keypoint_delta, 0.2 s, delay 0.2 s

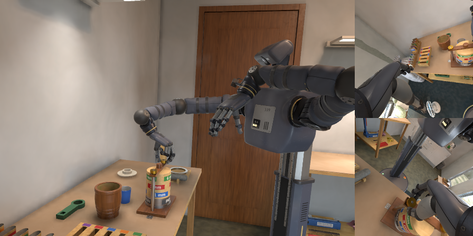R -48 338 1132, 0 100 0, 99 0 -14, 26, tips 15 26 125, 24 67 125, 6 67 125, -10 40 66, -21 39 60. L 174 145 852, 0 100 0, 91 0 42, 96, tips 15 12 123, 21 -106 124, 4 -106 125, -13 -107 122, -28 -104 102. Base. Camera 528, 1 12 99, 100 -4 0

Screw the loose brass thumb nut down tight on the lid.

R500500501520500502479500495t503526491i499488496m499489496r500500497l501500497 L500500500500500501500500501 B500500500
